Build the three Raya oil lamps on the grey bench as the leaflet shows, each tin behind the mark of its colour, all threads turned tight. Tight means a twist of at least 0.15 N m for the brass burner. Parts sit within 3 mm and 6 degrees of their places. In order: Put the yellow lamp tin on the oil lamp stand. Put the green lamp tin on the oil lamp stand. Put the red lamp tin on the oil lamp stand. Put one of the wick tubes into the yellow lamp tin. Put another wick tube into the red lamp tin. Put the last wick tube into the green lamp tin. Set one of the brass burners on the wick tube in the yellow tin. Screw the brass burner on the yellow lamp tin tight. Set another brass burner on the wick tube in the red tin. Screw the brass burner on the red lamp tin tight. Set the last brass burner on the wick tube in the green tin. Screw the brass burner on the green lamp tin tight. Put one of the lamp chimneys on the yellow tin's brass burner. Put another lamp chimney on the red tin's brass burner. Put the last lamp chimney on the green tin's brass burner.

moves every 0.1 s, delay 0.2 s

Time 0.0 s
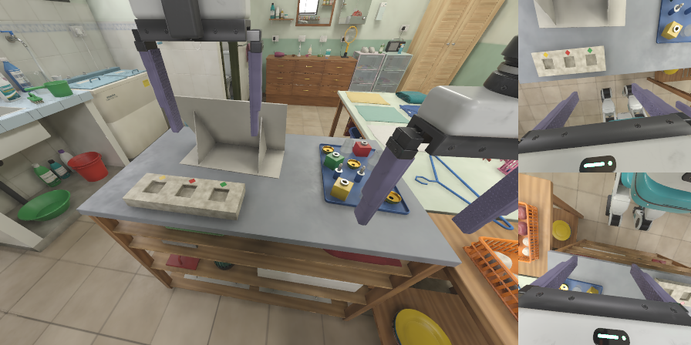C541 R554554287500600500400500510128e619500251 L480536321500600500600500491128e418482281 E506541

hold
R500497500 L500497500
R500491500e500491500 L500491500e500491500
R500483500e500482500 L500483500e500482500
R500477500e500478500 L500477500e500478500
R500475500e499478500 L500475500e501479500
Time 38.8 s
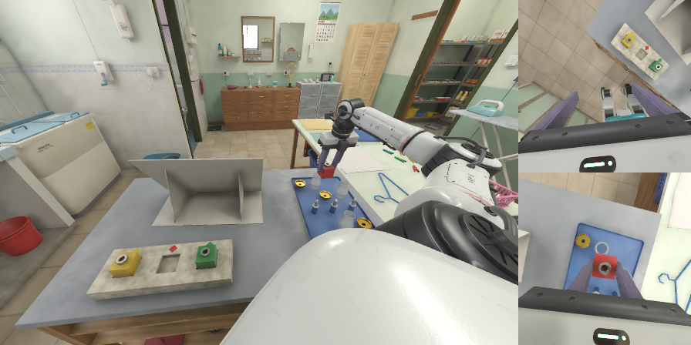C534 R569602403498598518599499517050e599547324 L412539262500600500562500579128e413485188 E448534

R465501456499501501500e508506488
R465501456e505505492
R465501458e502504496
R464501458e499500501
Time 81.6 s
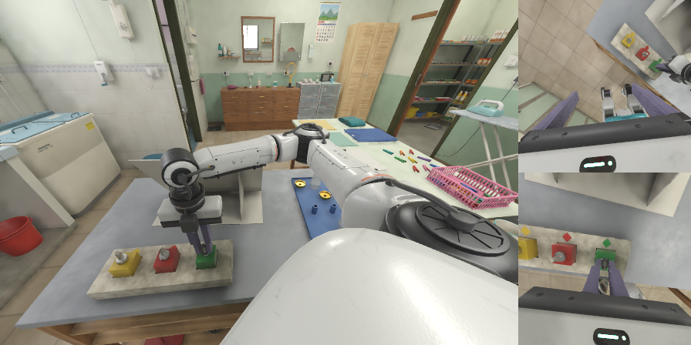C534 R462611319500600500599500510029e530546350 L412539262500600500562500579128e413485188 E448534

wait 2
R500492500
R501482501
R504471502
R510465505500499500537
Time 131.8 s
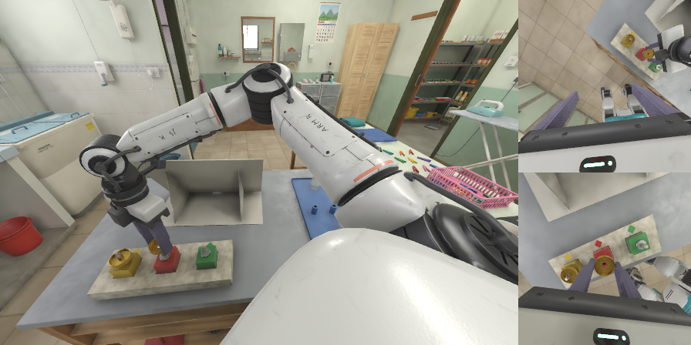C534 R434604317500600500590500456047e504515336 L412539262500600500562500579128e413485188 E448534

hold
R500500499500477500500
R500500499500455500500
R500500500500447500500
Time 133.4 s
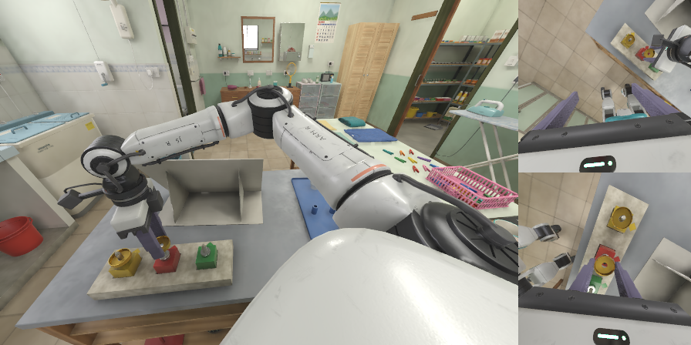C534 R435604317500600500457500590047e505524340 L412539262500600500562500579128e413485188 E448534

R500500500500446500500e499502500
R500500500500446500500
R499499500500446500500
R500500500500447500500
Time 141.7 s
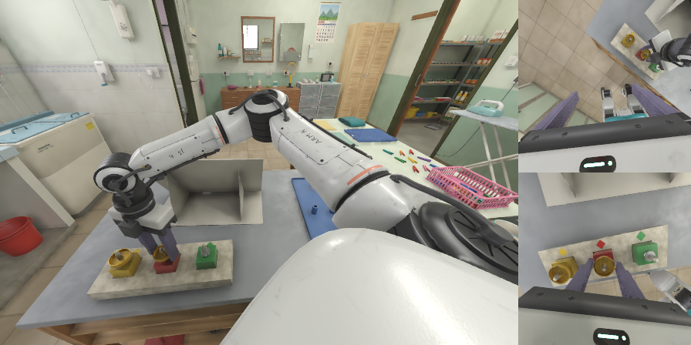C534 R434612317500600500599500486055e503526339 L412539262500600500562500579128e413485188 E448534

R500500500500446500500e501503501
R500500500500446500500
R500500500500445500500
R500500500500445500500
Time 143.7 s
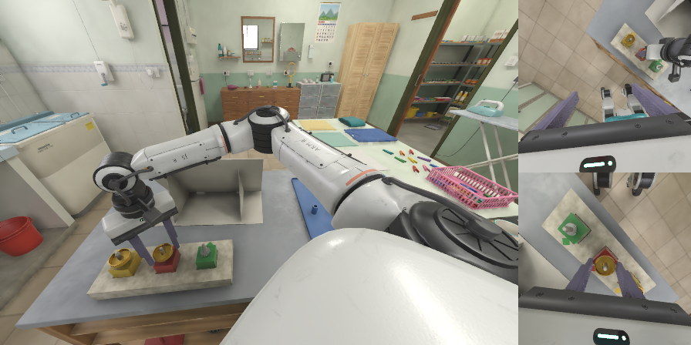C534 R434612317500600500436500423055e505533341 L412539262500600500562500579128e413485188 E448534

R500500500500447500500e500499500
R500500500500464500500
R500500500500485500500
R500500500
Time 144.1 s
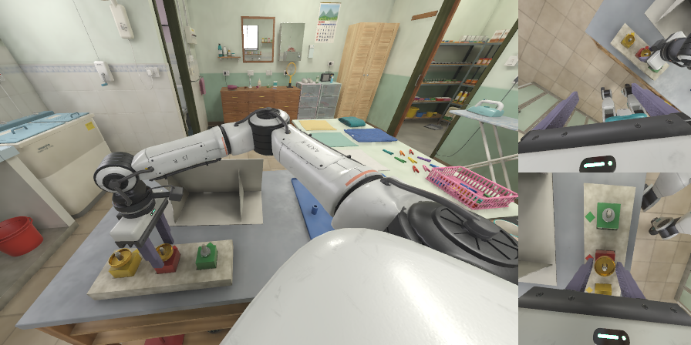C534 R435612317500600500509500400055e505535341 L412539262500600500562500579128e413485188 E448534

R500500500500500500484
hold
R500500500
hold
hold
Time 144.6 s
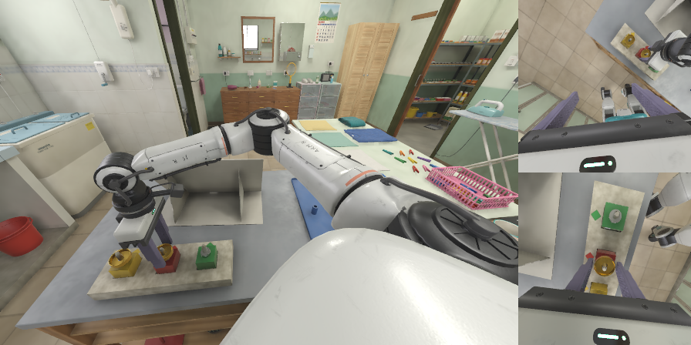C534 R435612317500600500515500401055e505535341 L412539262500600500562500579128e413485188 E448534

hold
R500500500500502500500
R500500500500519500500
R500500500500541500500
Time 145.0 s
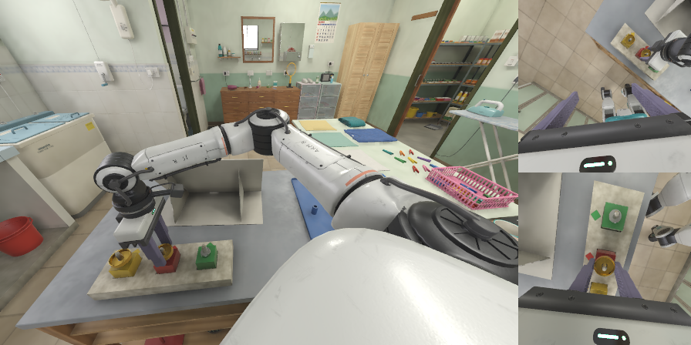C534 R435612317500600500515500401047e505535341 L412539262500600500562500579128e413485188 E448534

R500500501500552500500
R500500501500554500500
R500500501500555500500
R500500501500555499500e500493499
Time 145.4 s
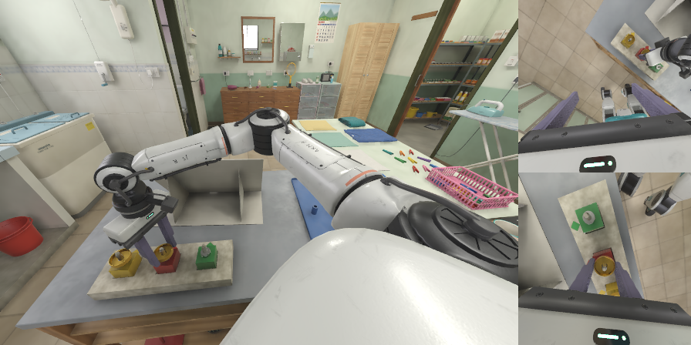C534 R435612317500600500455500411047e505535342 L412539262500600500562500579128e413485188 E448534

R500500501500555499500
R501500501501555499500
R501501501501554499500
R501501500500554500500
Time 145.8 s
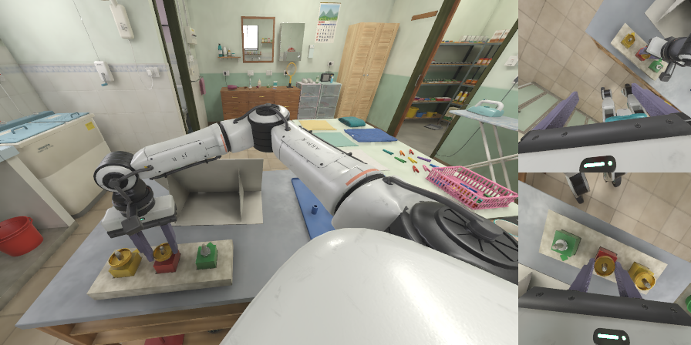C534 R434612317500600499404500473047e505533341 L412539262500600500562500579128e413485188 E448534

R501501500500555500500
R501501500500555499500
R501501501500555499500
R501501500500555499500e500494499
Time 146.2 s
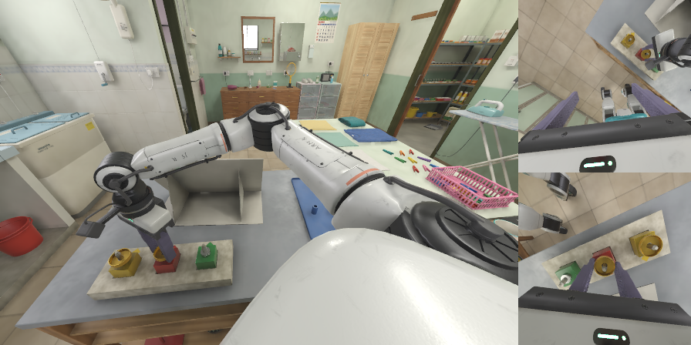C534 R434612317500600500415500553047e505532341 L412539262500600500562500579128e413485188 E448534

R501501500500555500500
R501501500501555499500
R501501501500554499500
R500501501500554500500
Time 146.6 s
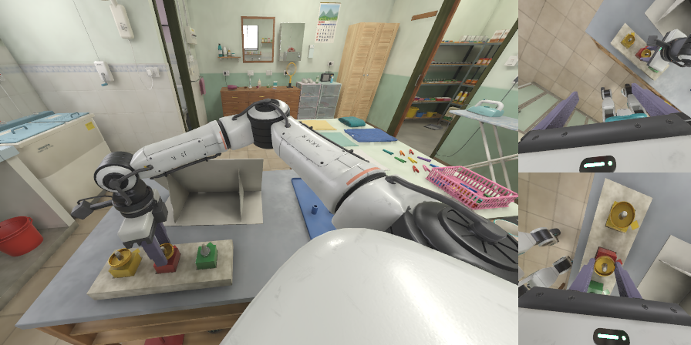C534 R434612317500600500482500598047e504530341 L412539262500600500562500579128e413485188 E448534

R500501501501555500500
R501501500501555499500e496493497
R501500500501555499500
R501500500500555499500
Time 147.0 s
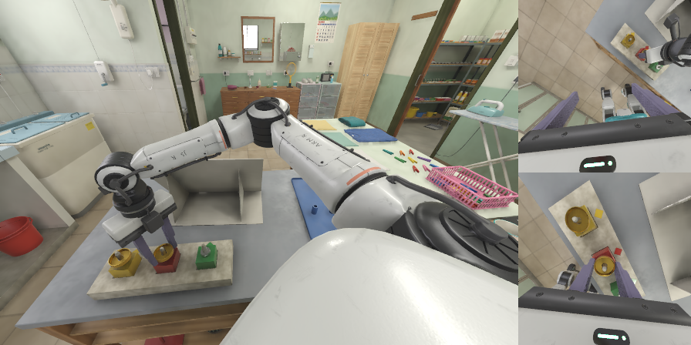C534 R434612317499600500560501580047e504529341 L412539262500600500562500579128e413485188 E448534

R501500500500555499500
R501500500500554499500
R501500500500554499500
R501500500500555499500e498492497
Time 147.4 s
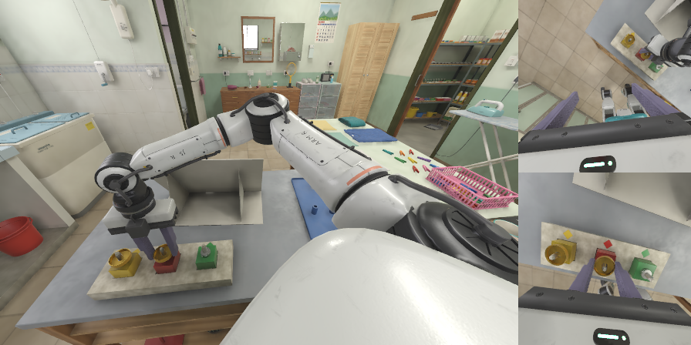C534 R434613317499600500600501509047e504527340 L412539262500600500562500579128e413485188 E448534

R501500500500555499500
R500500500500553499500
R500500500500536500500
R500500500500515500500
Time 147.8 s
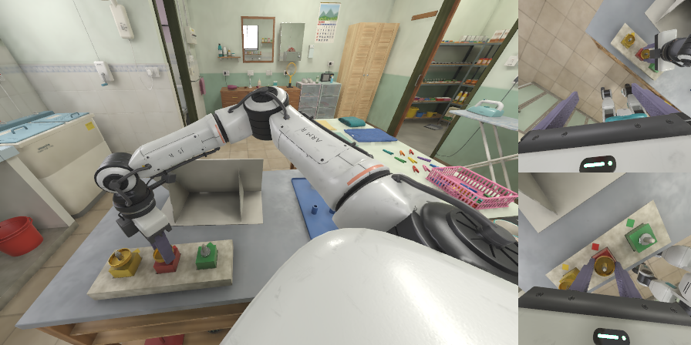C534 R435612317500600500574500433047e503524339 L412539262500600500562500579128e413485188 E448534

hold
hold
R500500500500499500510
R500500500500499500508
R500500500500500500500
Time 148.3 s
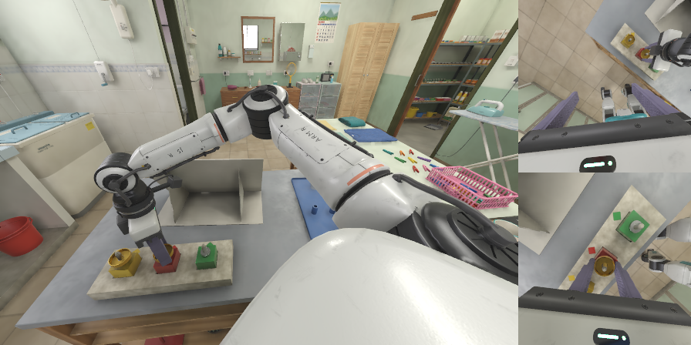C534 R435613317500600500557500418047e503524339 L412539262500600500562500579128e413485188 E448534

hold
R500500500500499500500
R500500500500481500500
R500500500500459500500
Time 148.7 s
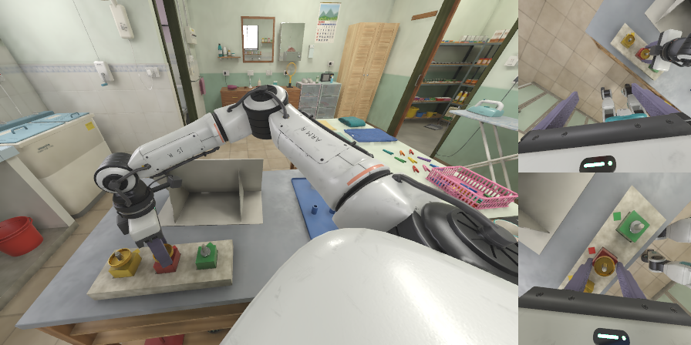C534 R435613317500600500557500418057e503524339 L412539262500600500562500579128e413485188 E448534

R500500500500448500500
R500500500500446500500
R500500500500445501500e501502501
R500500500500445501500
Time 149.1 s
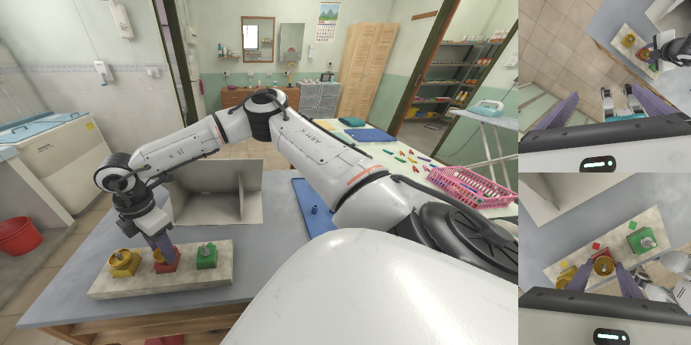C534 R435613317500600500590500456055e503526339 L412539262500600500562500579128e413485188 E448534

R500500500500445500500
R500500500500446500500
R500500501500446500500
R500500500500445500500
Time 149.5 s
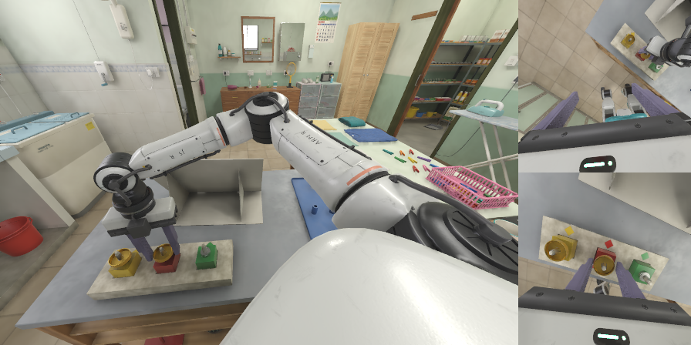C534 R435612317500600500593500537055e504527340 L412539262500600500562500579128e413485188 E448534

R500500500500445500500
R500500500500445501500e501501501
R500500500500445501500
R500500500500446500500
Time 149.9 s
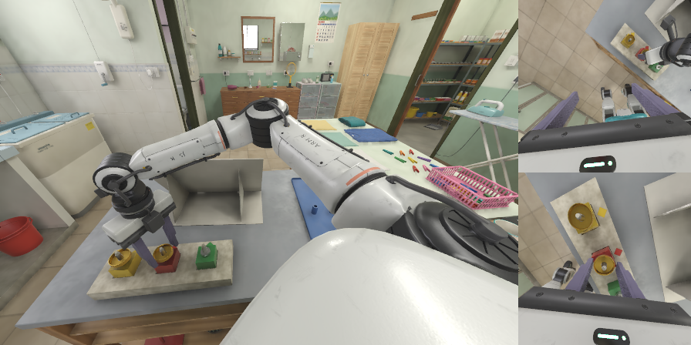C534 R435612317500600500535500594055e504530340 L412539262500600500562500579128e413485188 E448534

R500501500500446500500
R499500500500445500500
R500500500500445500500
R500500500500445500500
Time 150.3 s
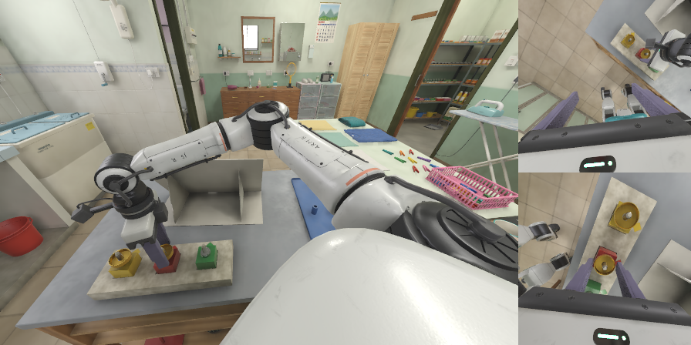C534 R435613317500600500455500589055e504531341 L412539262500600500562500579128e413485188 E448534

R500500500500445500500e500501500
R500500500500446500500
R500500500500446500500
R500500500500445500500
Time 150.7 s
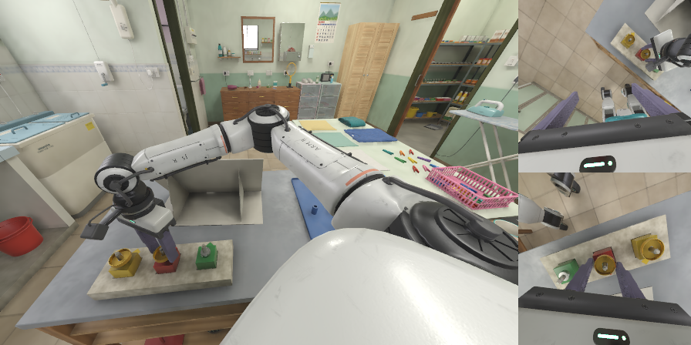C534 R435613317500600500404500526055e505533341 L412539262500600500562500579128e413485188 E448534

R500500500500445500500
R500500500500445500500e500500500
R500500500500445500500
R500500500500446500500
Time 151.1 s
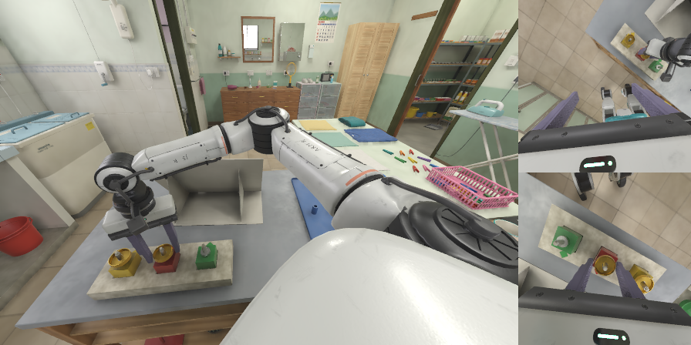C534 R434612317500600500415500447055e505534341 L412539262500600500562500579128e413485188 E448534

R500500500500446500500
R500500500500447500500
R500500500501464500500
R500500500501486500500
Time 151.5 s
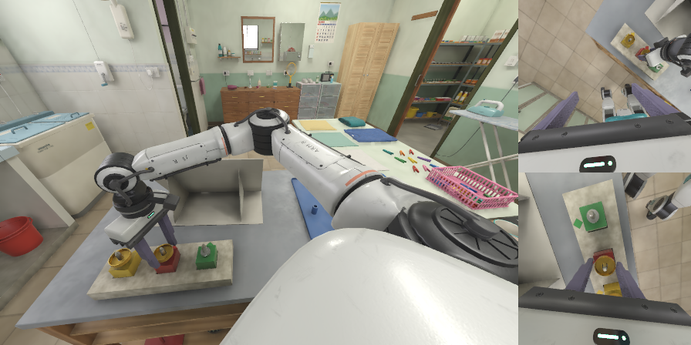C534 R435613317500600500482500402055e505535342 L412539262500600500562500579128e413485188 E448534

R500500500500497500500
R500500500500500500483
hold
hold
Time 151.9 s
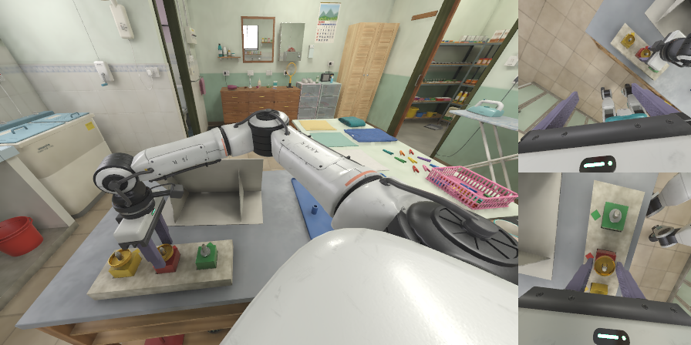C534 R434613317500600500515500401055e505535342 L412539262500600500562500579128e413485188 E448534

hold
hold
hold
R500500501500501500500
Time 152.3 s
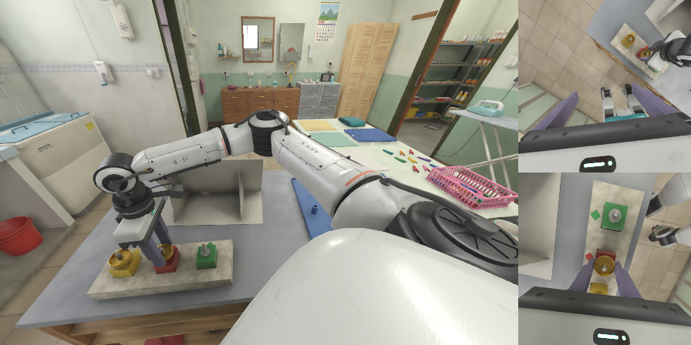C534 R434612317500600500514500401048e505535341 L412539262500600500562500579128e413485188 E448534

R500500501500518500500e501495500
R500500500500541500500
R500500500500552500500
R500500501500555500500
R500500501500555500500
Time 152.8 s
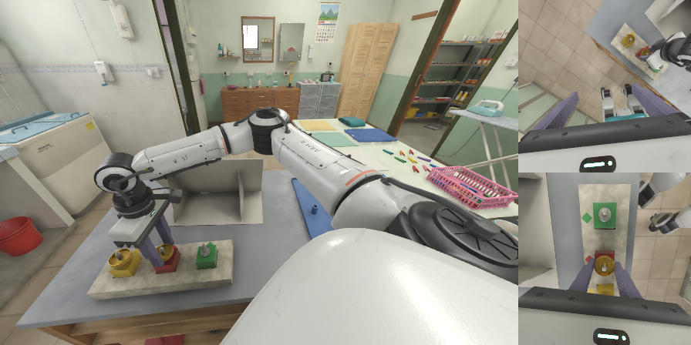C534 R435613317500600500485500401048e505534341 L412539262500600500562500579128e413485188 E448534

R500500501500555500500
R500501501501555500500
R501501501501555499500e500493499
R501501501500554499500
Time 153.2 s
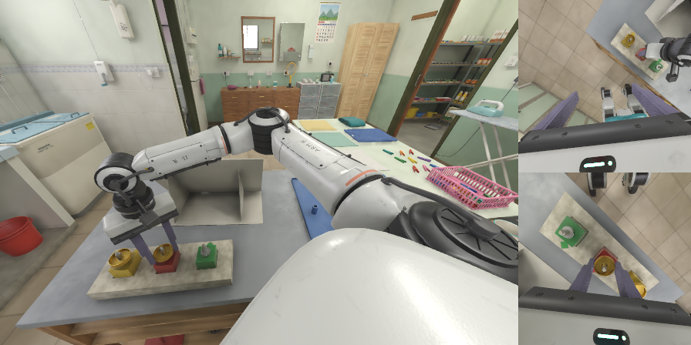C534 R434613317500600499417499445048e505534341 L412539262500600500562500579128e413485188 E448534

R501501501500554500500
R501501500500555500500
R501501500500555500500
R501501501500555499500
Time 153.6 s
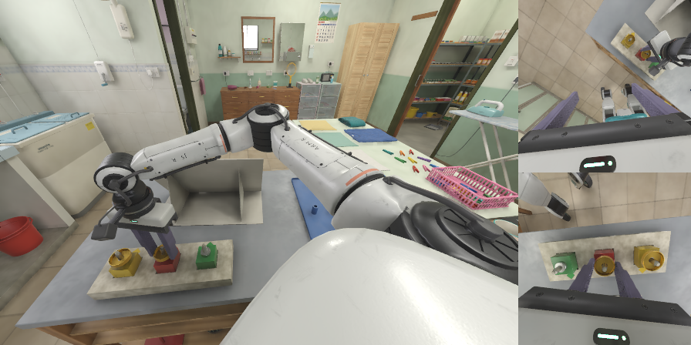C534 R434612317500600500403500524048e505532341 L412539262500600500562500579128e413485188 E448534

R501501501500555499500
R501501501501555499500e498493498
R501501500501555499500
R501501501501554500500
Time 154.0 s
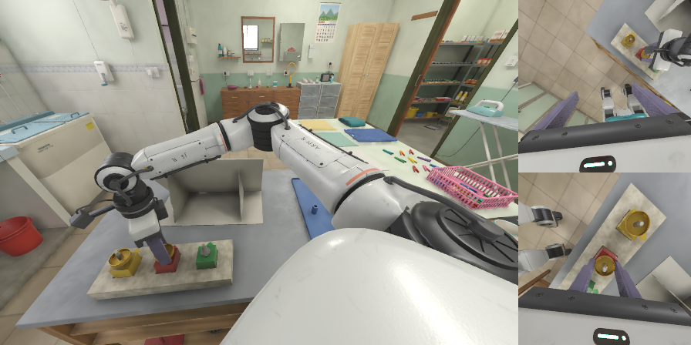C534 R434613317500600499453501588048e505532341 L412539262500600500562500579128e413485188 E448534

R500501501500554500500
R501501501500555499500
R501501501501555499500
R501501500501555499500
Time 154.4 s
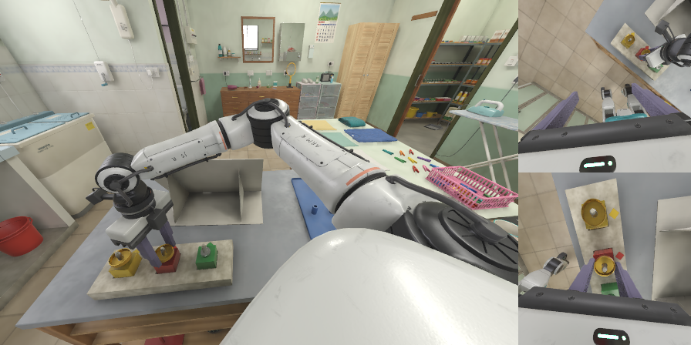C534 R434613317500600499533501595048e504530341 L412539262500600500562500579128e413485188 E448534

R501501500501555499500e497492497
R501501500501554499500
R501501500501554499500
R501500500500555499500
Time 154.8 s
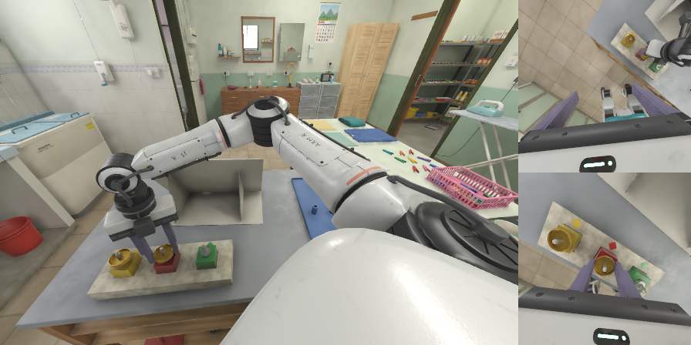C534 R434613317499600499592501539048e504528340 L412539262500600500562500579128e413485188 E448534

R501500500500555499500
R501500500500555499500
R501500500500553499500
R500500500500536500500e499494498
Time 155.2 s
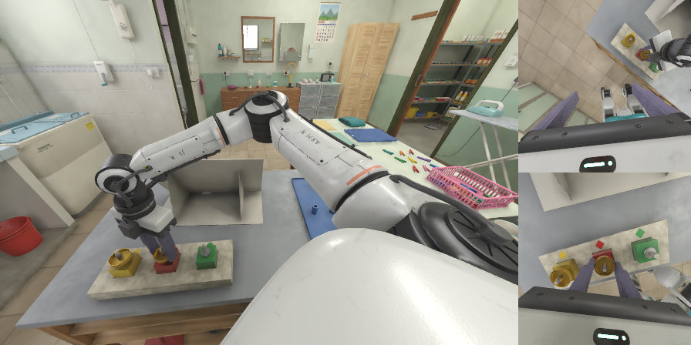C534 R434613317500600500591500459048e504526339 L412539262500600500562500579128e413485188 E448534

R500500500500514500500
hold
hold
R500500500500500500510
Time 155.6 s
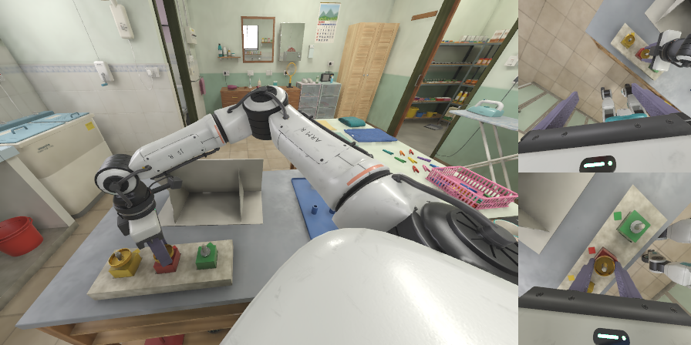C534 R434613317500600500558500418048e503524339 L412539262500600500562500579128e413485188 E448534

R500500500500500500507
hold
hold
hold
R500500500
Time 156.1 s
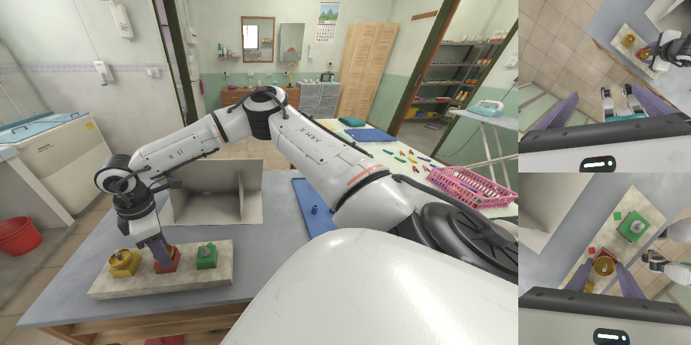C534 R435613317500600500557500418058e503524339 L412539262500600500562500579128e413485188 E448534

R500500500500492500500
R500500500500471500500
R500500500500454500500
R500500500500447500500
